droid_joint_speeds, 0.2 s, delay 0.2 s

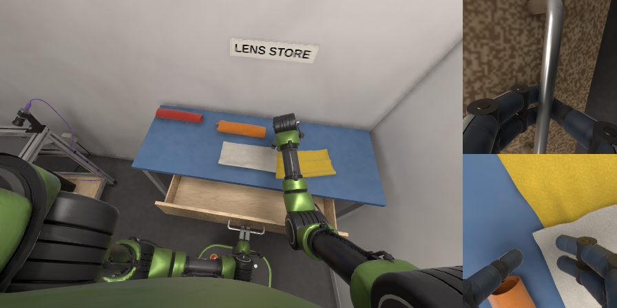R joints -14 19 87 -21 -67 -149, 646 -119 915, 5 0 -100, -96 26 -5, 32, tips 0 -25 146, 12 24 147, -12 24 147. L joints -84 -16 87 -24 -70 92, 273 -21 738, 88 0 -47, -47 0 -88, 0, tips 0 8 143, 12 0 144, -12 1 143. Torso joints 680. Base. Camera 101 11 1670, 51 9 -86, 17 -99 0

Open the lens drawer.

[0.00, 0.00, 0.00, 0.00, 0.00, 0.00, 0.75, 0.000, 0.000, 0.000, 0.000, 0.000, 0.000, 0.000, 0.000, 0.000, -0.12, -0.01, 0.04, 0.09, -0.10, 0.06, 1.00, 0.000, 0.000, 0.000, 0.000, 0.000, 0.000, 0.000, 0.000, 0.000, 0.000, 0.000, 0.000, 0.00]
